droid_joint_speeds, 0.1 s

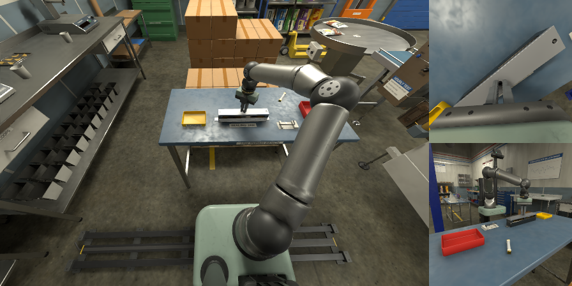R joints 38 53 59 84 -46 70 -118, 629 -34 76, 0 0 -100, -58 -82 0, 9. Torso joints 491. Base. Camera 5 149 632, 58 -1 -81, -2 -100 0

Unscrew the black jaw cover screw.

[0.00, 0.00, 0.00, 0.00, 0.00, 0.00, 0.00, 1.00, 0.000, 0.000, 0.000, 0.00]
